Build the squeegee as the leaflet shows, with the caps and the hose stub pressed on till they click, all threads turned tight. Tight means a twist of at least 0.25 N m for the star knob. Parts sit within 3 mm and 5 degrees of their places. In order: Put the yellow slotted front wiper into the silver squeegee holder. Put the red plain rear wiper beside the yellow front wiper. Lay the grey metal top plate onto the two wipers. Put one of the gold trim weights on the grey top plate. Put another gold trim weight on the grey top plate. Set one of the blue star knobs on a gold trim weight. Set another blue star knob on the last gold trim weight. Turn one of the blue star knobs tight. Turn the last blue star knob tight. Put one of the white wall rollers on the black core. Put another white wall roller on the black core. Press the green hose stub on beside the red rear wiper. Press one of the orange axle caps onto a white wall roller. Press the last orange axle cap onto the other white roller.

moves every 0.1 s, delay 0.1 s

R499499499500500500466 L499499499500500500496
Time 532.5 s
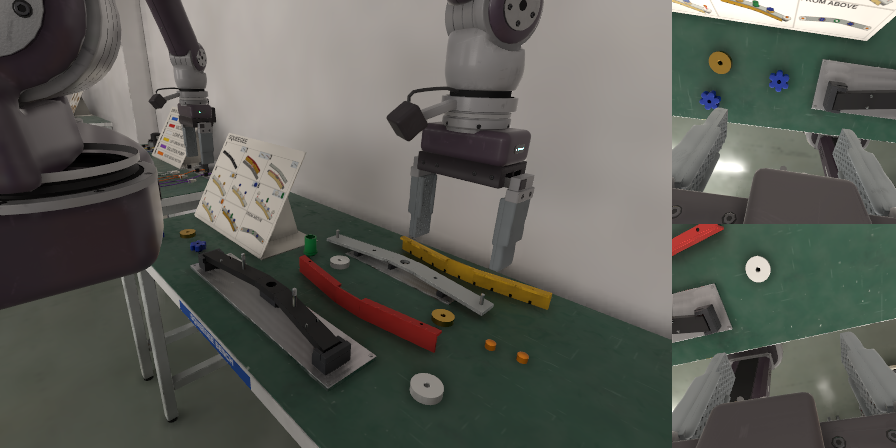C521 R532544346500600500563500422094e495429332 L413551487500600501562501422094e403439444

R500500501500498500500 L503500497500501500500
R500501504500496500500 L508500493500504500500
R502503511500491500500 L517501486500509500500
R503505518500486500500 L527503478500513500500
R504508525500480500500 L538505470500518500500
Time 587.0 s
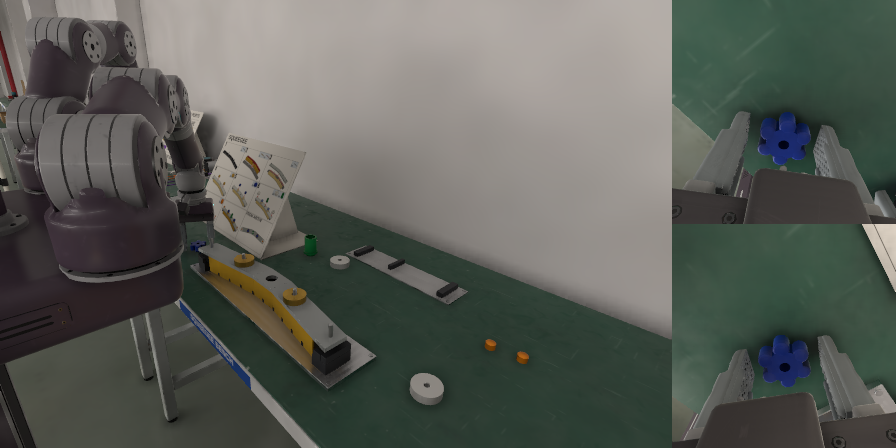C521 R408610484500600500597500525043e419512428 L372611500500600500599500490058e372485484

R500499498500500500460 L500499499500500500460
R500499499500500500490 L500499499500500500490
R500499499500500500490 L500499499500500500490
R500499499500500500490 L500499499500500500490
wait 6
R500499498
hold
hold
hold
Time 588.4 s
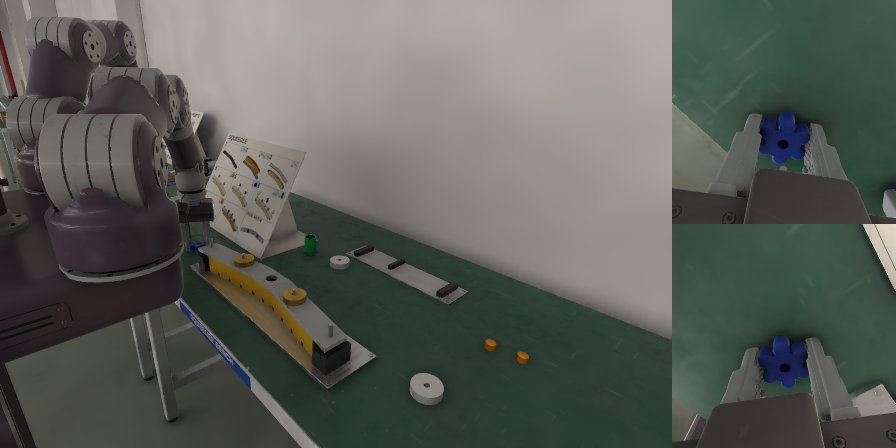C521 R408610483500600500597500525039e419512428 L372611500500600500599500490039e372485484

R503493498 L501494498500499500500
R507486497500498500500 L504488497500497500500
R519479493501492500500 L512481492500492500500
R533476489500486500500 L522477485500485500500
R547476485500480500500 L534476478500476500500
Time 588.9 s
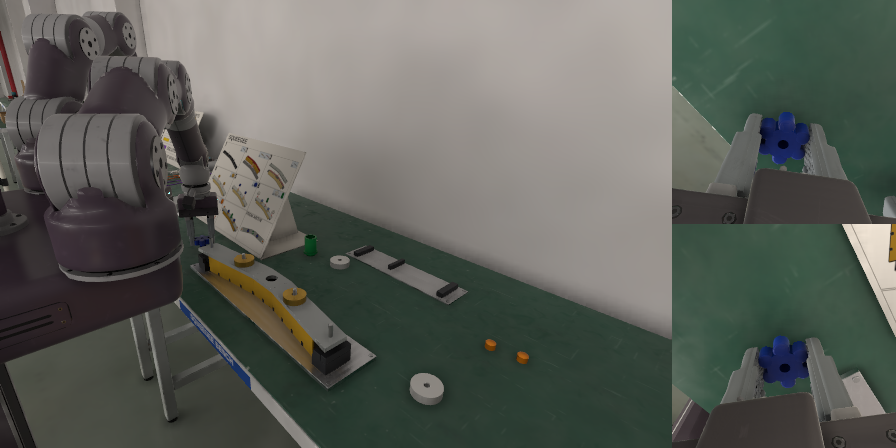C521 R416603481500600501594500535039e424502427 L376604497500600500600500502039e376479480

R556479482500476499500 L543478473500469500500
R559481477500473499500 L548480471499466500500
R557482473499473499500 L549481470499465500500e535484474
R554482468499473499500 L548482469499465500500e532485470
R552482463499473499500 L548481469500465499500
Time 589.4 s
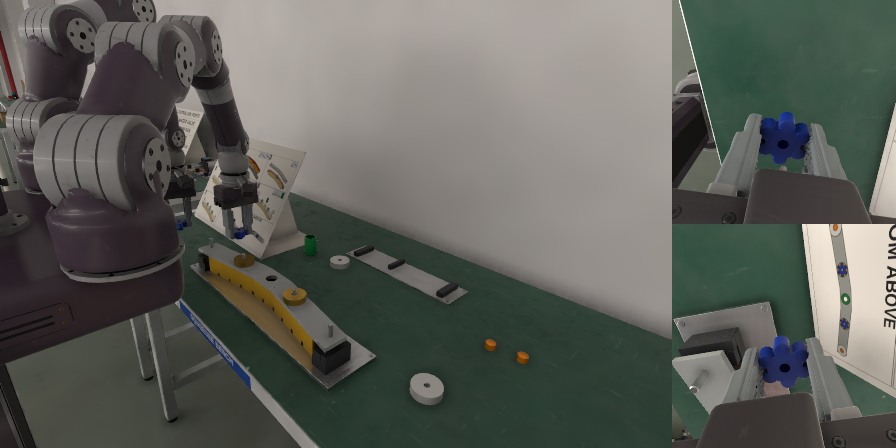C521 R445594469499600501568500573039e441486420 L400594483499600500582500558039e394469467

R549482457499472499500 L549481469500465499500
R545482453499472499500 L550481469499464499500
R540482450500472499500 L549482469499465499500
R537482447500472499500 L549482469499465499500
R531482444499472499500e518472469 L549482470499465499500e509496484
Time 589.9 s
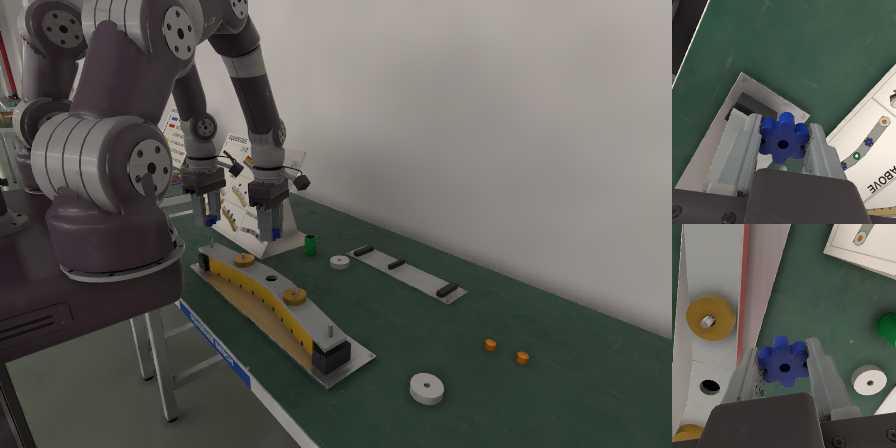C521 R467585445500600501524499597039e453471405 L426585468499600501532500595039e406462450

R526483443499472499500 L548483471499466499500
R521488447499475500500 L542489474500470499500
R517495455499479500500 L533496479500476500500
R511502470498486499500 L521502487499484499500
R506507484499492499500 L511507493499492499500
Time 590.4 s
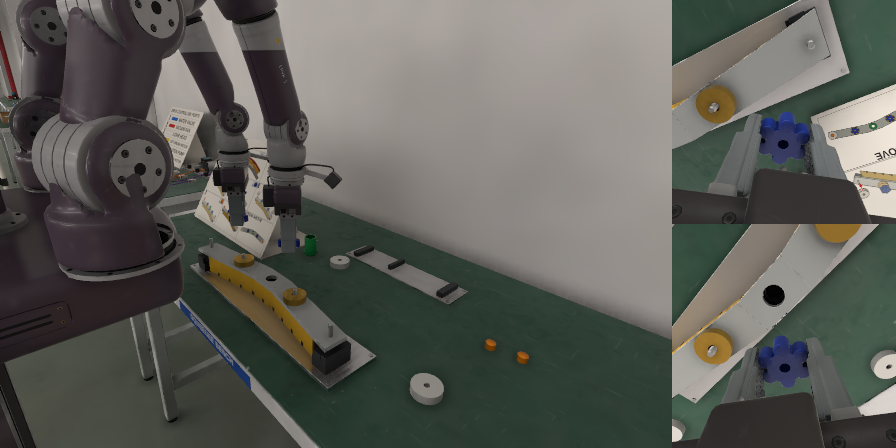C521 R477580421500600501485499599039e459462392 L445581456499600500485500599039e414463441

R502506494
L500502499
hold
hold
R499499499
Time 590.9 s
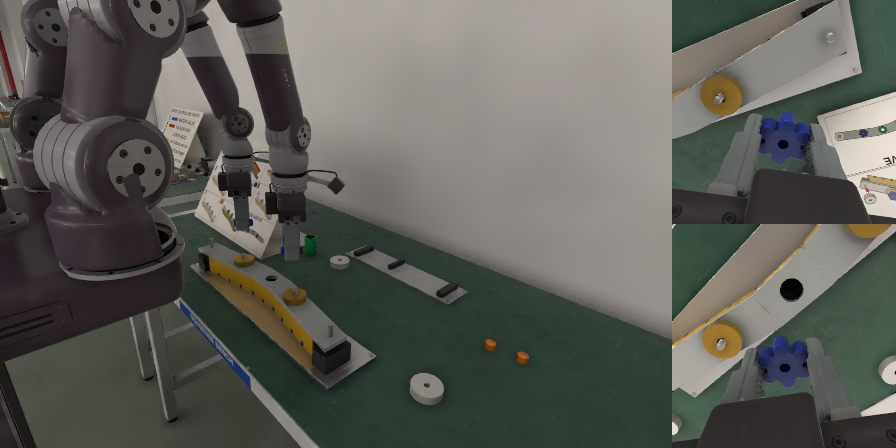C521 R478582419500600500482500598039e460463392 L446582456500600500482500598039e415464442

hold
B498496500
B491486500
B484474500
B480466500
B481467500
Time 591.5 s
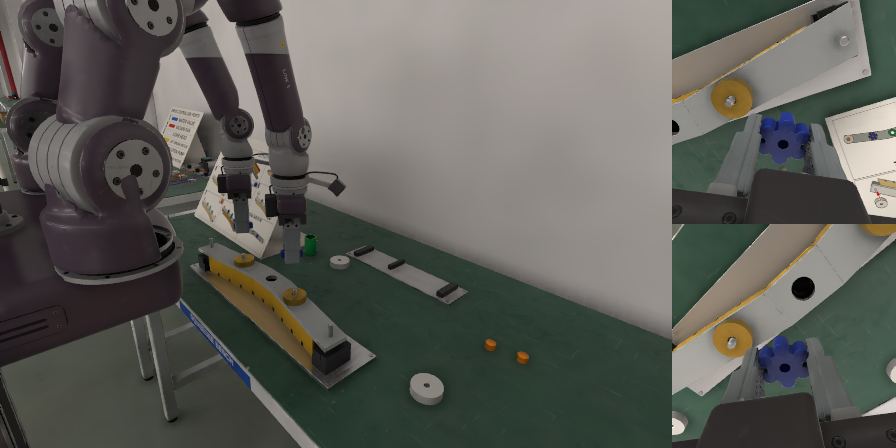C521 R479582412500600500482500598039e462463381 L447583448500600499482501598039e417463431

B486478500
hold
hold
hold
hold
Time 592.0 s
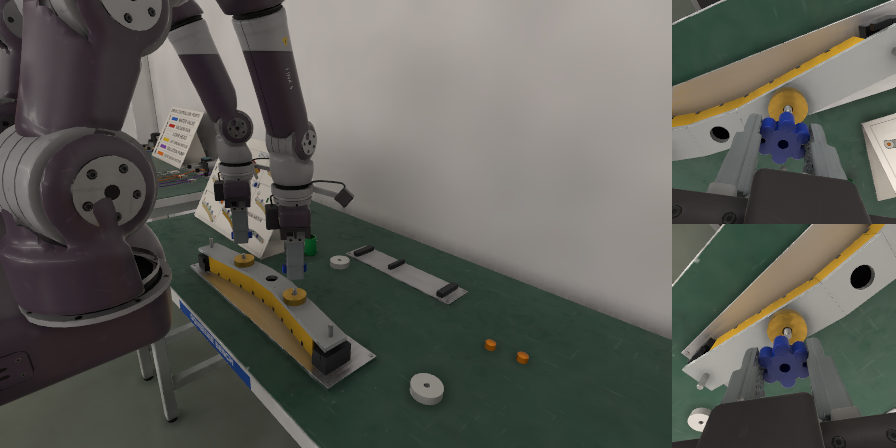C521 R480582403500600500482500598039e463463375 L449583439500600499482501598039e418464425

hold
hold
hold
hold
R499504501 L499505501
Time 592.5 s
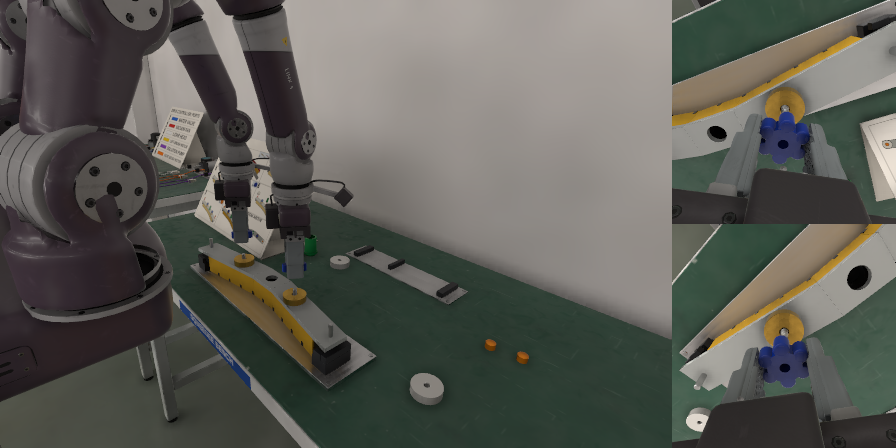C521 R481582402500600501482499598039e463463375 L449582439500600500482500598039e418464425

R499508499 L499509500
R500510499 L500511500
R500510499 L500511500
R499510499 L500510500
R499508499 L499508500
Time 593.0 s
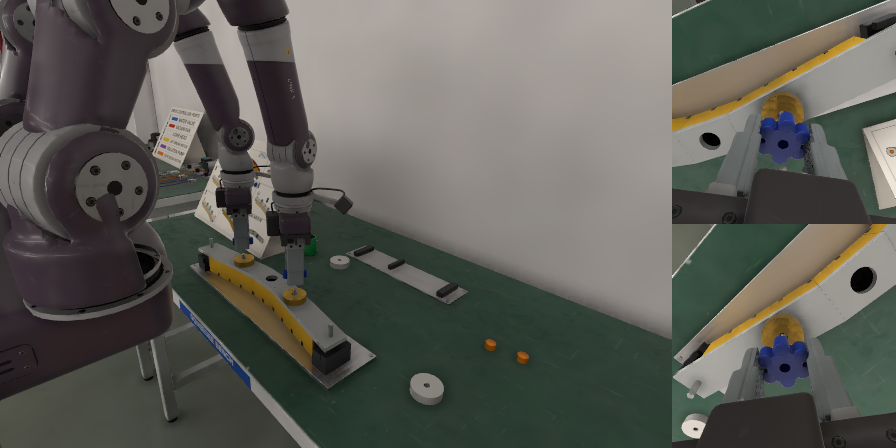C521 R481587403500600500482500598039e465467378 L449588439500600500482500598039e422468426

R499506499 L499506500
R499505500 L499505499
R499505500 L499505499
R500506499 L499507499
R500505500
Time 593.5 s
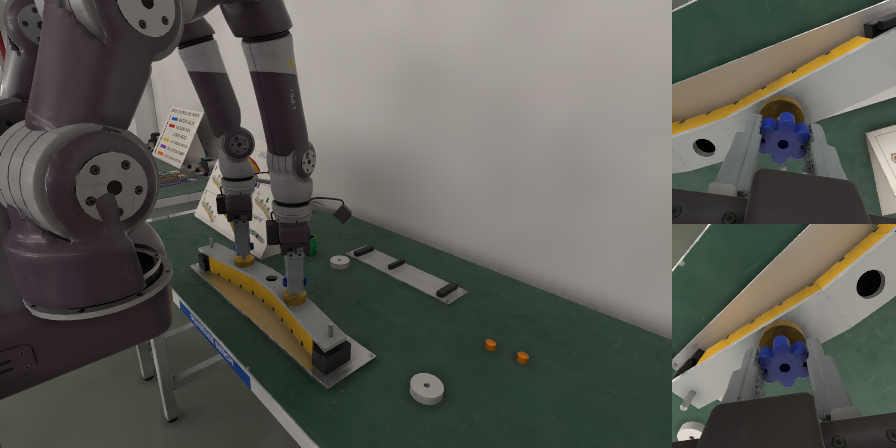C521 R481590402500600500482500598039e466469380 L449590439501600500482500598039e423469427

hold
hold
L499503499
L499498499
L499489499
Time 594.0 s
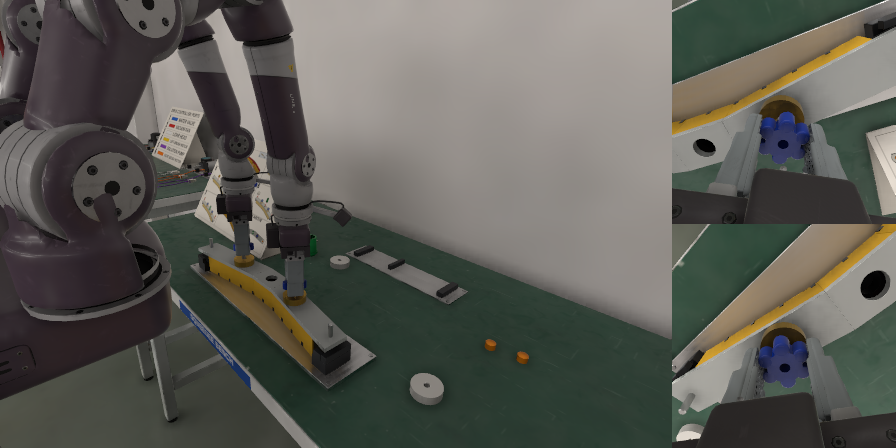C521 R481591402500600500482500598039e466469380 L449590439500600500482500598039e423469427

L499479499
L499479499
L500486500
L500493500
hold
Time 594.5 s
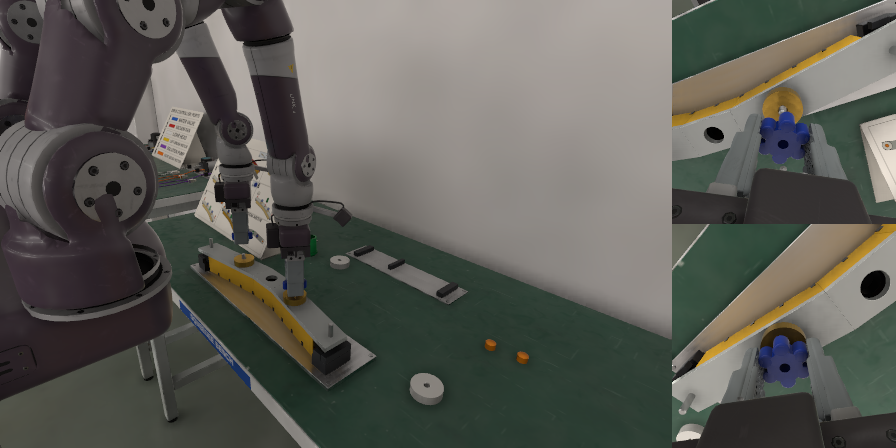C521 R481591402500600500482500598039e466469380 L449583439500600500482500598039e418464425

hold
hold
hold
L499505499
L499510498
L500512498
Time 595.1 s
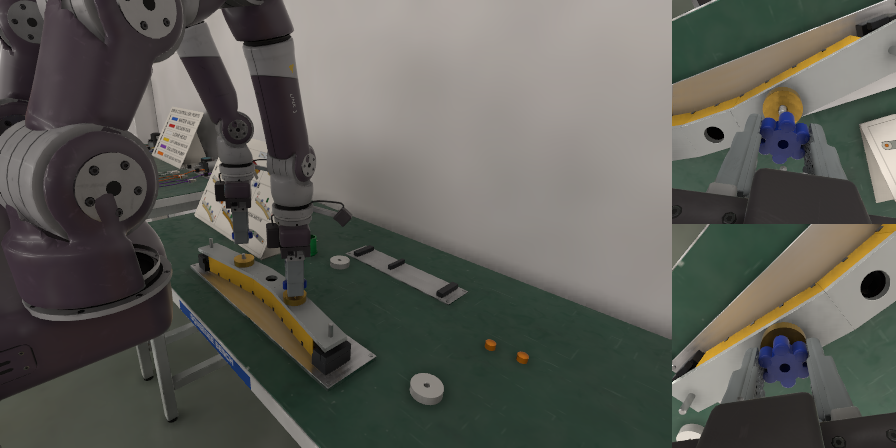C521 R481591402500600500482500598039e466469380 L449584439500600500482500598039e419465425

L500511498
L500509499
L499508499
L499507500
L500506500
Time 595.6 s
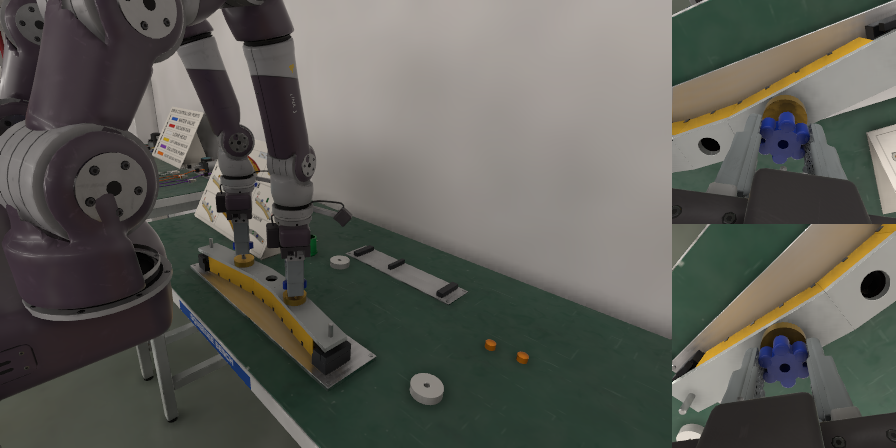C521 R481591402500600500482500598039e466469380 L449590438500600500482500598039e423469426

L500505500
L499505499
L500504499
hold
L500501499
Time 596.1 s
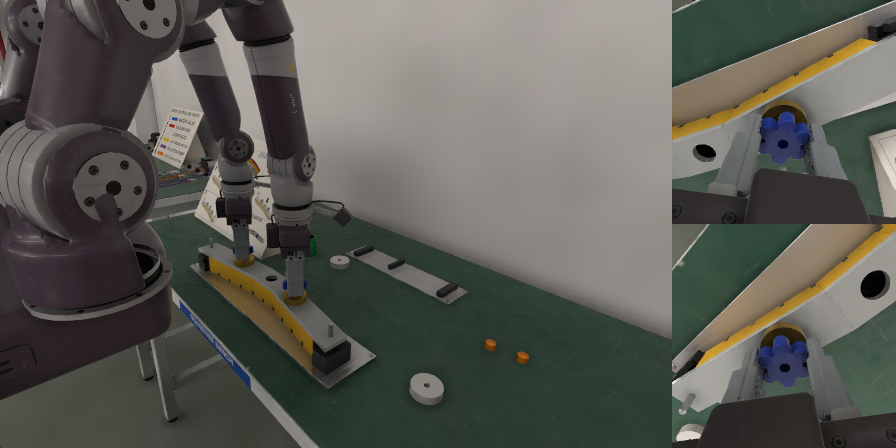C521 R481591402500600500482500598039e466469380 L449592439500600500483500598039e424470427

hold
R499500501501504500500 L500501499500504500500
R499500501501524500500 L500501499500524500500
R500500501500546500500 L500501499499546500500
R500500501500558500500 L500501500499558500500
R500500501501561500500 L500501500499560500500
